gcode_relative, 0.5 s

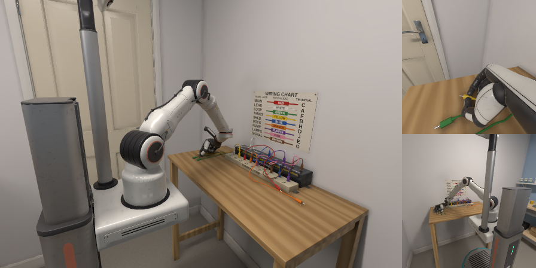R 557 485 -1, -48 30 -82, 53 85 1, 0, tips 25 52 154, 26 78 156, 9 62 93, -14 58 83, -30 58 75. Base. Camera -81 -642 472, 48 84 -24, 87 -50 1

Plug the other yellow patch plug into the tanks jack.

G91 G1 X5.0 Y-39.7 Z61.5 A2.0 B-5.9 C-1.1 S0.5
M100 (middle) 0.1 1.7 -2.5
M100 (ring) -1.0 2.3 -2.5
M100 (little) -0.3 0.5 -1.0
